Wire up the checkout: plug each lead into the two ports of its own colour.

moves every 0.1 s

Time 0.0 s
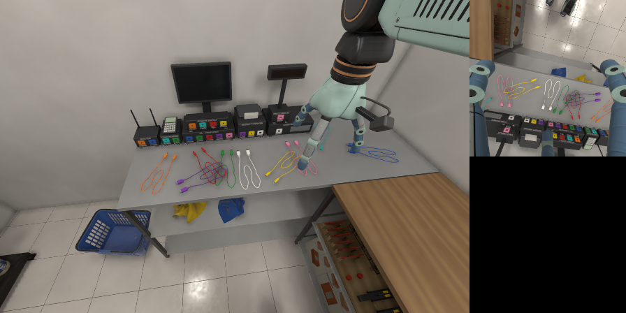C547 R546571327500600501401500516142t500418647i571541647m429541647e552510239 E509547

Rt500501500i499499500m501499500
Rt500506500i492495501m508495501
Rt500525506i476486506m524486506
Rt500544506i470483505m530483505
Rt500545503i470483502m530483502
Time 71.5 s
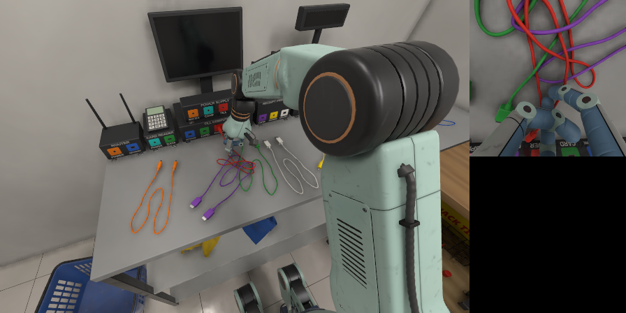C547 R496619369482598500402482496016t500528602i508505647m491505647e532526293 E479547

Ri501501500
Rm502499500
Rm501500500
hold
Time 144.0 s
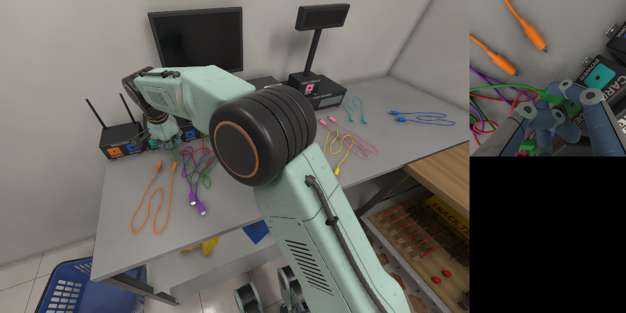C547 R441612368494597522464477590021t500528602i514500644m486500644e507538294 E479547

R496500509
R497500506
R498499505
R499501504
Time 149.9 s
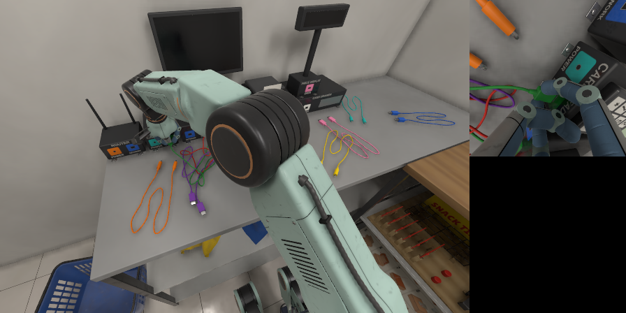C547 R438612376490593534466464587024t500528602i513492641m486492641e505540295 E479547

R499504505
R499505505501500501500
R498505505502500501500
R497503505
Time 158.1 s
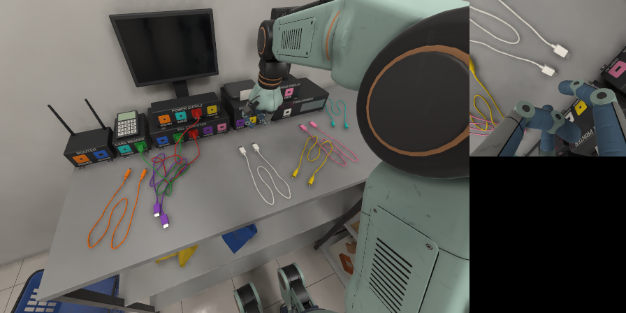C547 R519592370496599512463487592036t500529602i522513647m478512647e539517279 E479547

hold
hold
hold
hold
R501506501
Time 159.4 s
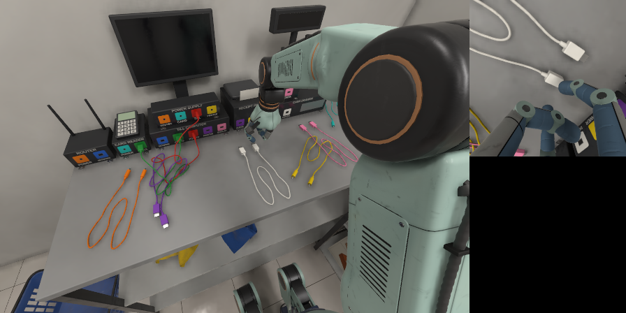C547 R522610373496599512464488592036t500528602i522513647m478512647e538520285 E479547

hold
hold
hold
R500502499
R499503498
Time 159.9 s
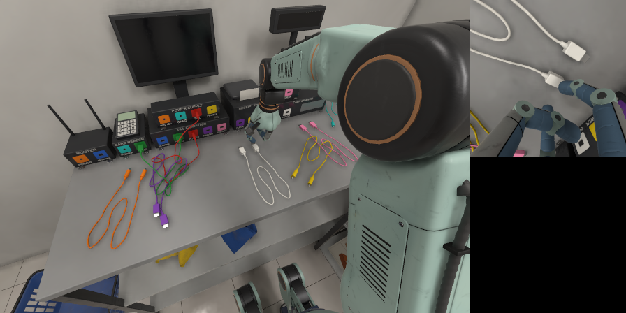C547 R522611373496599512464488592036t500529602i522513647m478512647e538520285 E479547

R499504498
R499504498
R498504498
R498503498
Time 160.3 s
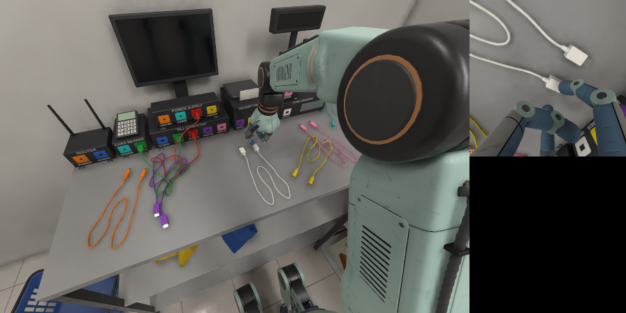C547 R521613372496599512464488592036t500529602i522513647m478512647e538520285 E479547

R498504498
R498504497
R499504497
R499503498
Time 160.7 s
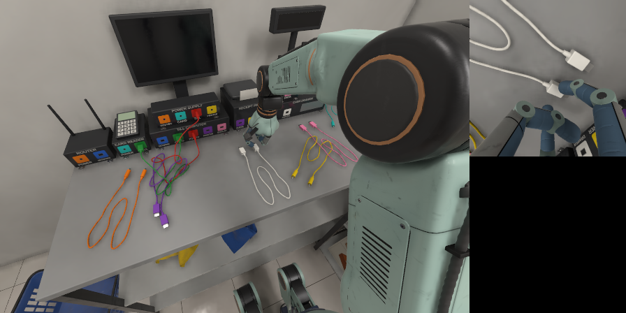C547 R520614371496599512464488592036t500528602i522513647m478512647e538520285 E479547

R498504498
R498504498
R499505499
R500505499
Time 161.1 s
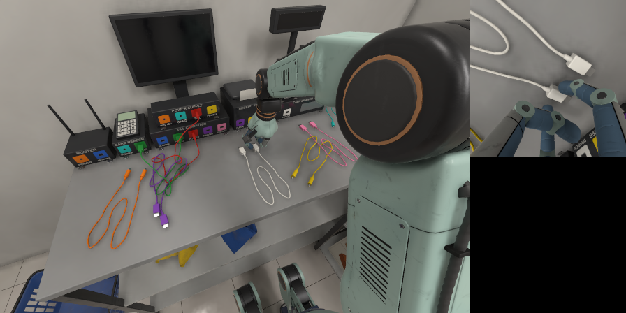C547 R520616371496599512464487592036t500529602i522513647m478512647e538520285 E479547

R500506499
R500505500
R500505501
R500504500
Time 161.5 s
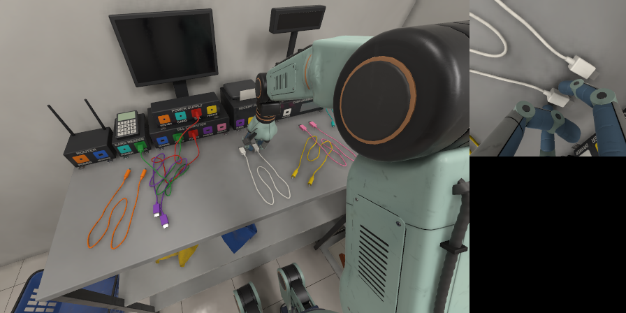C547 R520619371496599512464488592036t500528602i522513647m478512647e538521286 E479547

R500504500
R500504500
R500504500
R500500500
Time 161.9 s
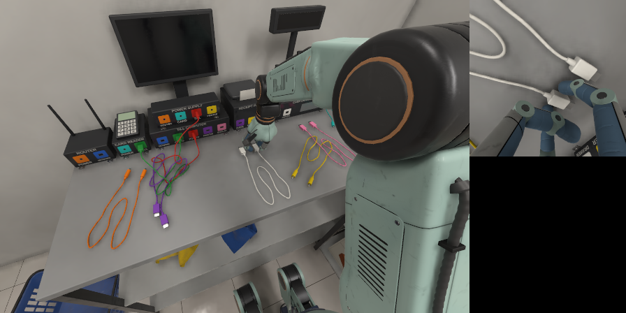C547 R520619371496599512464487592036t500529602i522512646m478512646e538521286 E479547

Ri499500501m501500501
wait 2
Ri499500500
Ri499499499m501501499
Ri499499498m501501498
R500500499
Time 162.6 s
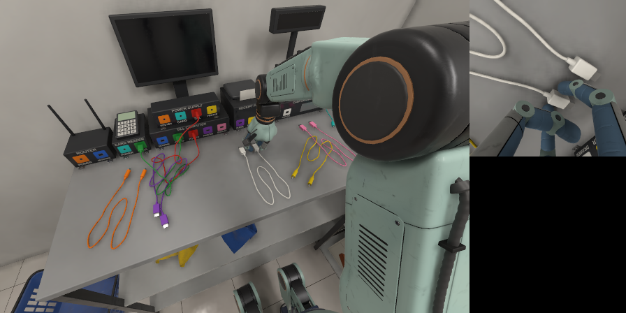C547 R520619371496599512464487592035t500529602i520512646m480513646e538521286 E479547

Ri501500499
R500499500i501501501m499500501
hold
hold
hold
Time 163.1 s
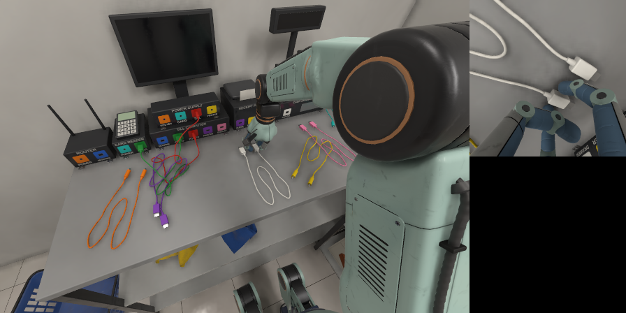C547 R520619370496599512464488592036t500529602i521512647m479513647e538521286 E479547

Ri487492501m513492501
Ri480488493m520488493
Ri479488491m521487491
Ri475487483m525486483
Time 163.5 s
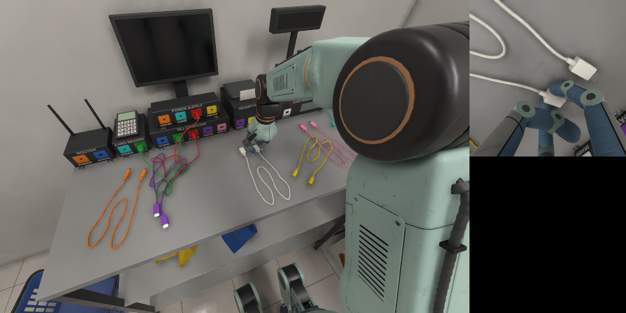C547 R520619371496599512464487592022t500528602i514503646m486503646e538521286 E479547

Ri473492483m526491483
Ri472496483m527495483
Ri473499485m527498485
hold
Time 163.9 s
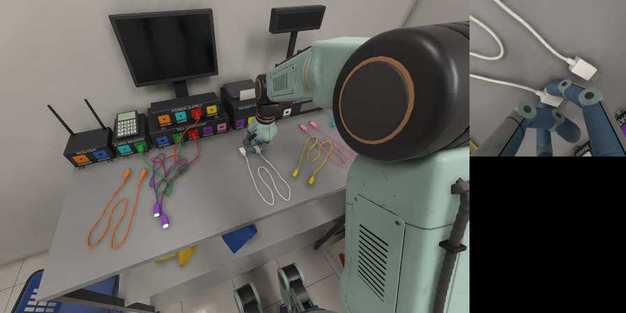C547 R520619370496599512464488592021t500528602i514500645m486500645e538521286 E479547

hold
hold
R500493500
R501486501
R506478507501500500500
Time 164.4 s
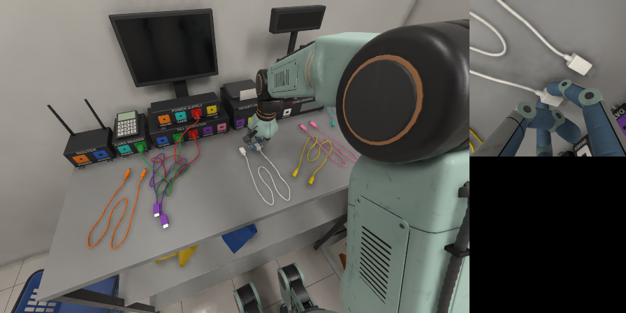C547 R520615371496599512464487592021t500529602i514500645m486500645e538520285 E479547

R512475514502500501500
R522481525503501501500
R530490535505501501500
R531500541505501501500
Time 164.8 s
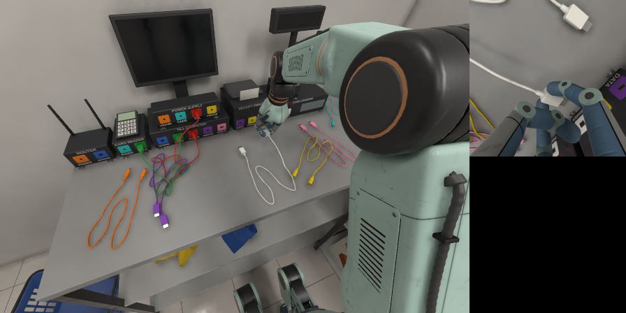C547 R530608383494598517465482592021t500528602i514500645m486500645e540522288 E479547

R526506542505501501500
R512510538504501501500
R501510531
R495508522
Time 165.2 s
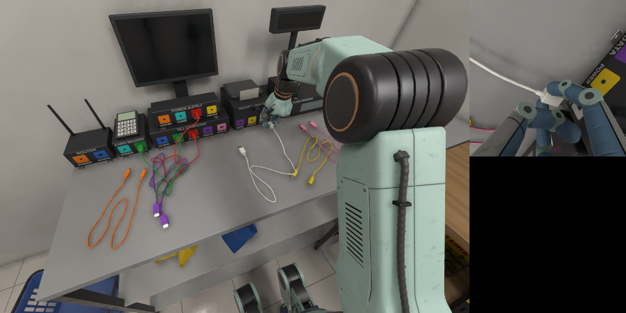C547 R535612398493598521466478591021t500529602i514500645m486500645e542530300 E479547

R495505513
R498502506
hold
R500500500501500500500
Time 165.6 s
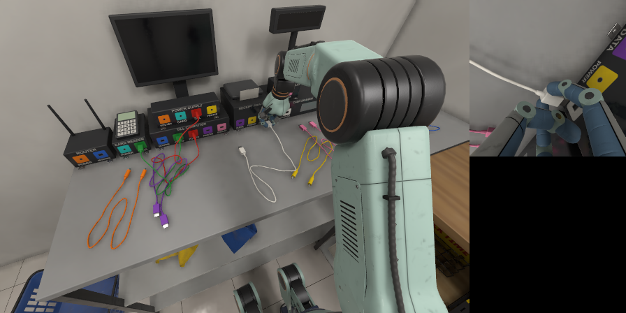C547 R534613401493597521466478591021t500529602i514500645m486500645e542533303 E479547

hold
hold
R499499505
R498499509500501500500
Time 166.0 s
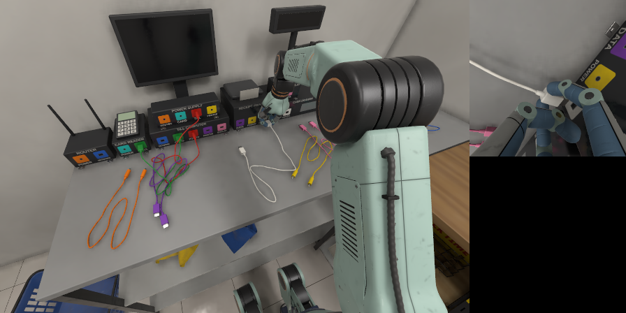C547 R534612401493597522466477591021t500528602i514500645m486500645e542533303 E479547

R497499508
R498500505
R498500505
R498500505
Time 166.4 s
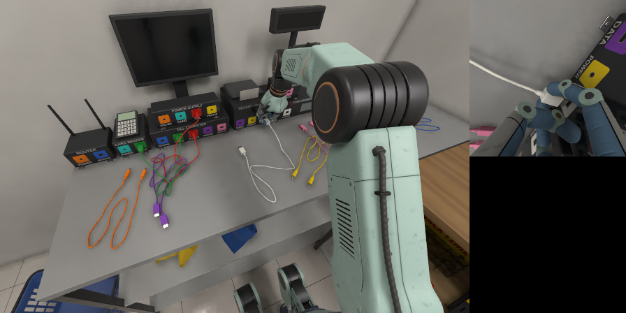C547 R532612405494597522467477591021t500529602i514500645m486500645e541535305 E479547

R498500505
R499500504
R499500504501500500500
R498500504502500501500
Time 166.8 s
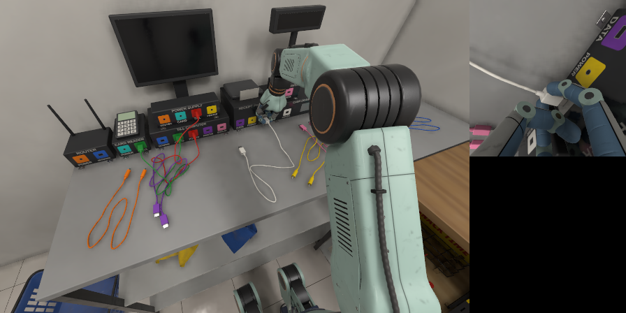C547 R532612406493597523467476591021t500528602i514499644m486499644e541536307 E479547

R498500504502500501500
R499500504503500501500
hold
hold
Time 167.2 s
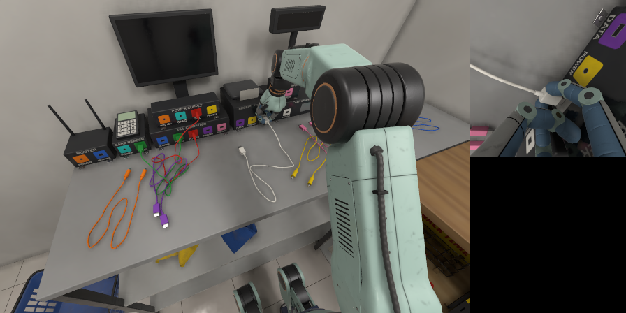C547 R532612407492596525467474591022t500529602i514498644m486498644e541536306 E479547

hold
R499501503501500500500
R499501504502500501500
R498501504502500501500
R498500504502500501500
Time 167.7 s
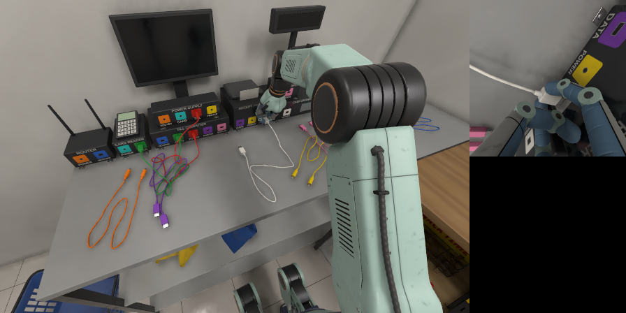C547 R531613408492596527467472590022t500529602i514497644m486497644e541536306 E479547

R498499504503500501500
R499498504
R500499504502500500500t500499496
R500502505502500500500t500497495
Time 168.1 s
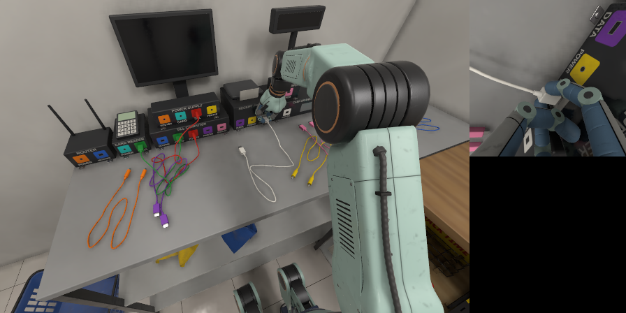C547 R531612408491595529467469589021t500528602i514497643m486497644e541535305 E479547

R499503505502500501500t500497495
R498503504502500501500t500500499i473503487
R498500504503500501500t500502503
R497498504t500503505
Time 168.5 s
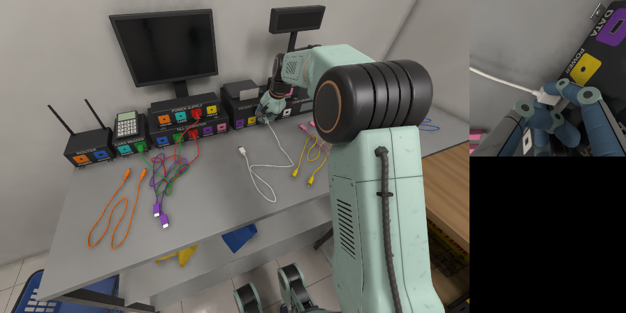C547 R531613409490594532468467589021t500527598i514495643m486495643e541534305 E479547

R498497505502500501500
R499497506502500501500
R499499507502500501500t500501502
R499501507502500500500t500501498
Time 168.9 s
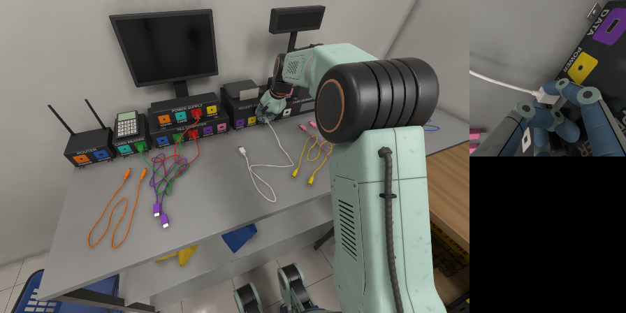C547 R531612409489593534468464588022t500527603i514495643m486495643e541534304 E479547

R498502507t500499492
Rt500498494
Rt500497495
R498500505501500501500t500500501i473506488
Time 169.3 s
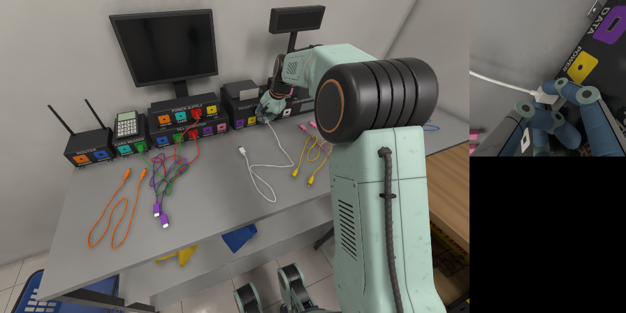C547 R531613410489593534468464588021t500526596i514493642m486493642e541534304 E479547

hold
hold
hold
R499501504500500500500
hold
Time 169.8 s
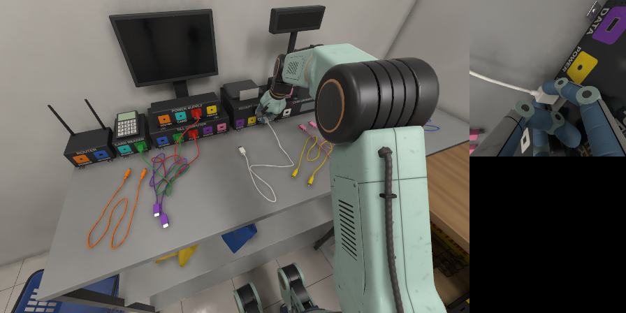C547 R531613410489593534468464588022t500527598i514493642m486493642e541534304 E479547

R499499504
R499498505
R500500505
R500502505
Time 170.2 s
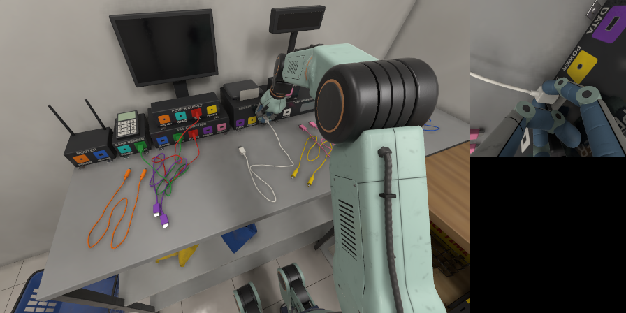C547 R531612410489593534468464588022t500527598i514493642m486493642e542534304 E479547

R499503505502500500500
R498504505
R497502505
R497500505
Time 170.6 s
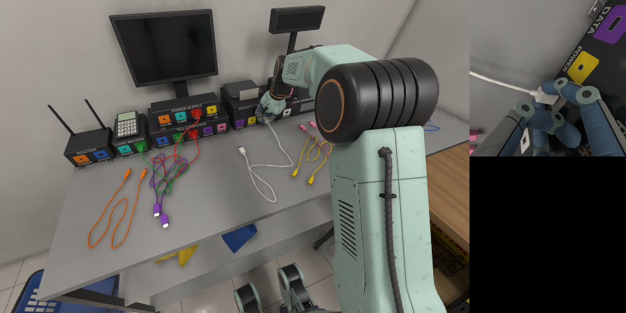C547 R531613410489593535468463587022t500527598i513493642m486493642e541534304 E479547

R498498505501500501500
R498497505
R499499506
R499502506502500500500
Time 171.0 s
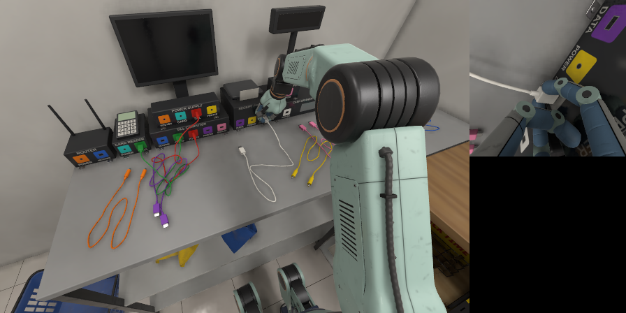C547 R531612410488593536468462587022t500526597i513493642m486493642e542533304 E479547

Rt500501502
R498501504t500501500
Rt500500499
Rt500498498
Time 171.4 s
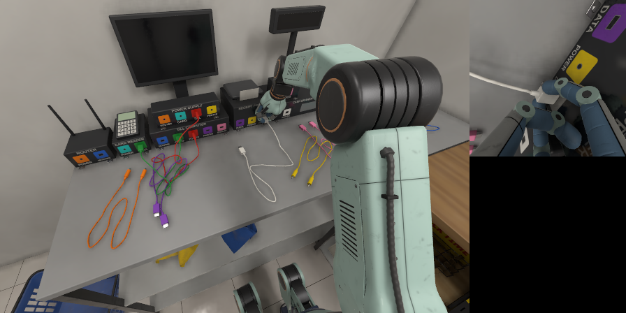C547 R531613410488592537468461586022t500527596i514493642m486494643e542533304 E479547

Rt500498498
Rt500500502
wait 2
R498500504
R497500505t500503508
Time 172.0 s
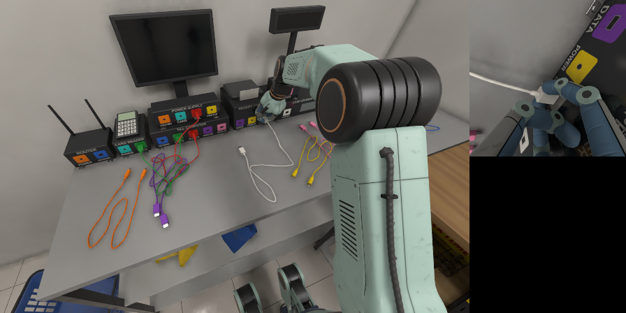C547 R531613410488592537468462587021t500526598i513493642m486494643e541533304 E479547

R498498505t500503503
R498497505501500501500t500502500
R498500507t500500495
R499501507t500499492
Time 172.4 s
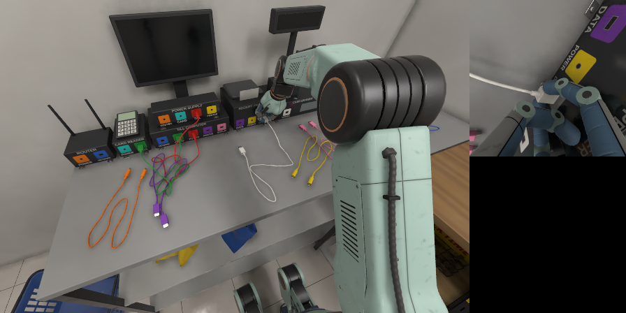C547 R531613410487592538468460586022t500527599i513494643m486494643e542533303 E479547

R498502506t500498492
R498503505501500500500t500502507
R498502505
R497500505
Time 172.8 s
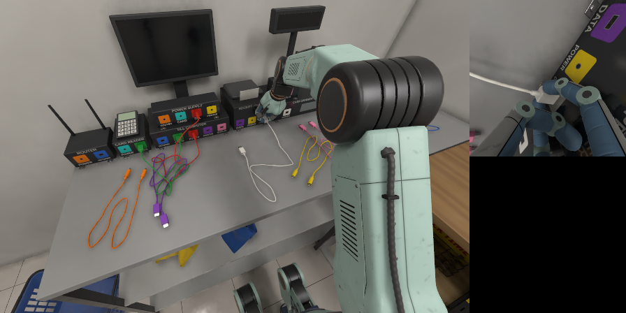C547 R531613411487592538468460586022t500527595i514494643m486494643e542533304 E479547

R497499506t500501510
R498498506t500499511
R498500506t500498507
R498502507
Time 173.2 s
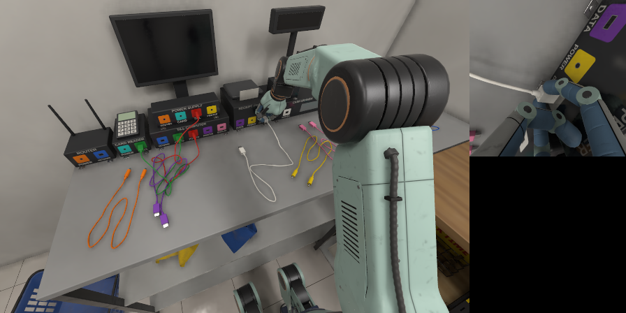C547 R531612410487591539468458585022t500527599i514494643m486494643e542532303 E479547

hold
Rt500501498
Rt500501494
Rt500501492
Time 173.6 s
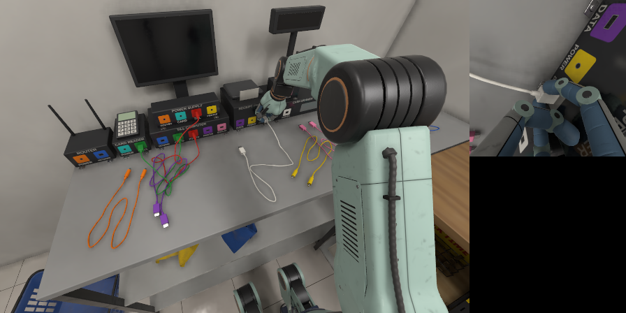C547 R531613411487591539468459586021t500526598i514494643m486494643e542533303 E479547

Rt500501491
Rt500501495
Rt500502507
R499501503
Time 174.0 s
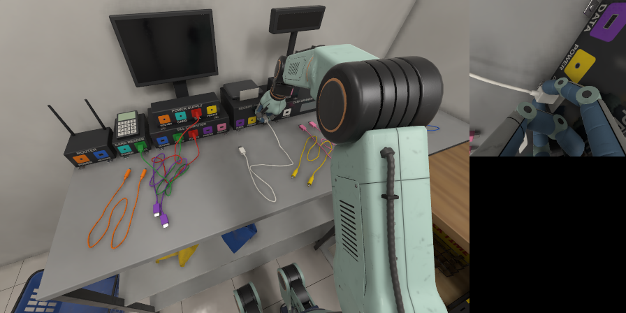C547 R530613411487592538468460586023t500527591i514493642m486493642e542533304 E479547

R500501501
R500501500t500497509
R501501498t500494507i473504487
R501501497t500493504m527501486
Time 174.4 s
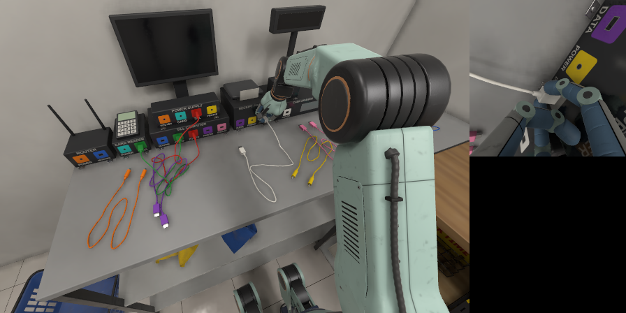C547 R531613409487591538468459586020t500526601i514496643m486496644e542532302 E479547

R501501497t500500502i473502486
R501500498t500504501i473500486m527498485
R501500498t500505501i473499485m527497484
hold
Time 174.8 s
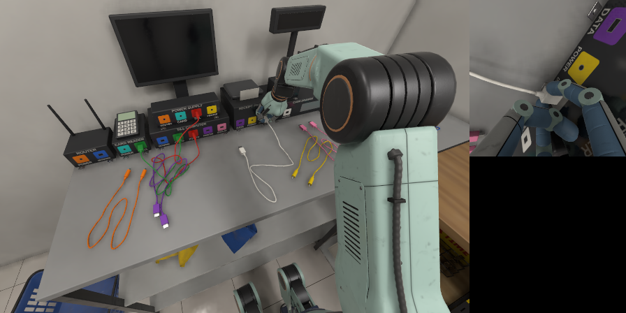C547 R531613408487591538468460586020t500527603i514499644m486499644e542531301 E479547

hold
Rt500501499i492502495m508501495
Ri512507498m488507498
hold
R500499500i512506497m487506497
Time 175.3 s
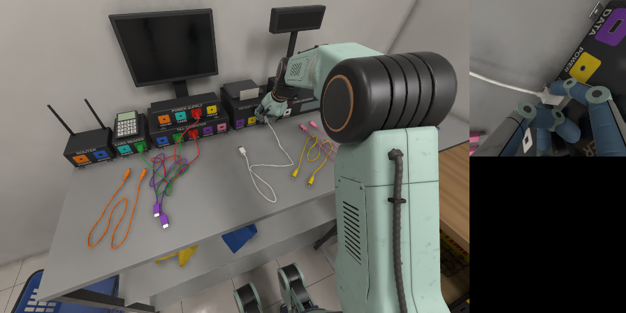C547 R531613408487592538468460586030t500528602i520504642m480504642e542531301 E479547

Ri509507501m491507501
Ri501506503m499506503
Ri497505505m504505505
Ri495502503
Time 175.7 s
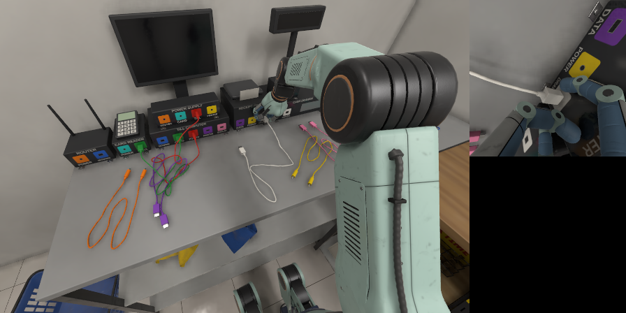C547 R531613408487591538468460586041t500528602i526511645m474511645e542531301 E479547

Ri496501502m504501502
Ri495500501
Ri497500500m502500500
Ri497500500
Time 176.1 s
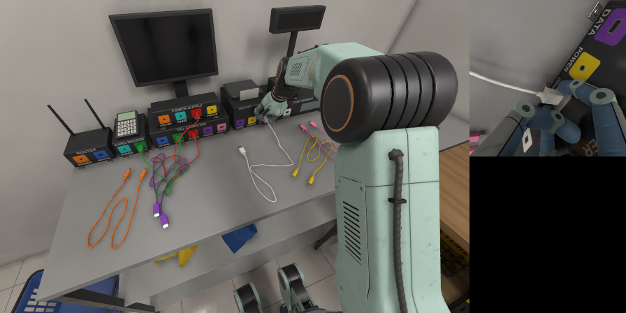C547 R531613408487591538468460586036t500528602i521512647m478512647e542531301 E479547

R500499500i499500500
R501495497i501500500
R501489492
R498482481498500499500
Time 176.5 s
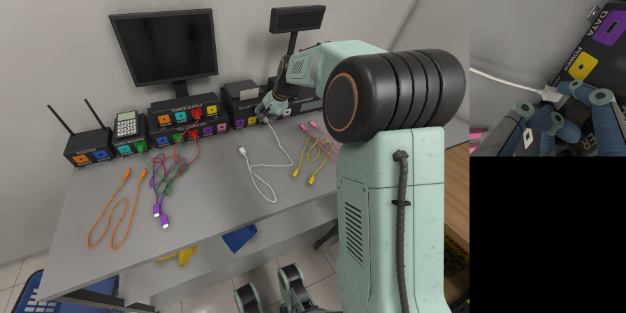C547 R532610407487591538468460586035t500528602i521512647m478512647e542529299 E479547

R493478470495500498500
R485479462493500498500i500501500
R478482459491500497500
R473484459490499497500
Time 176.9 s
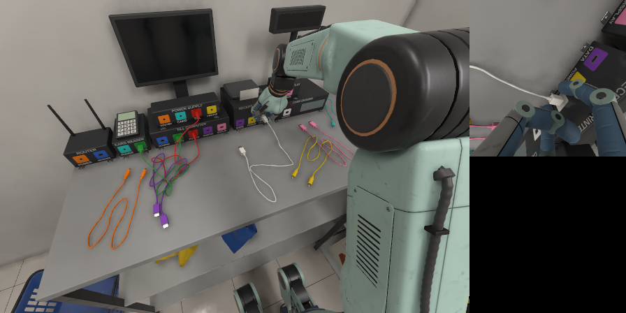C547 R526602391490595530467468589036t500528602i521512647m478512647e540522289 E479547

R470484461490499497500
R469484462491499497500
R470484464491499497500
R475486468492499498500
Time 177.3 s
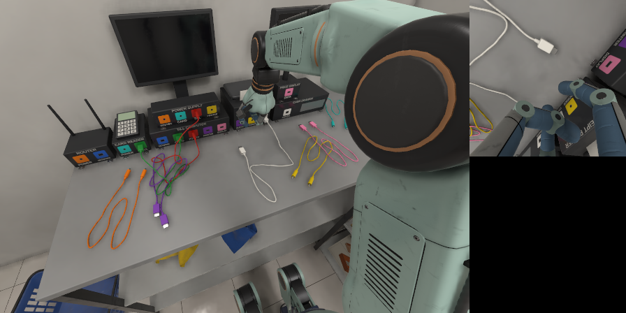C547 R513595375494598518464481592036t500528602i521513647m478512647e538518281 E479547

R481490475494500498500
R487493482496500499500
R492496489
R497498495
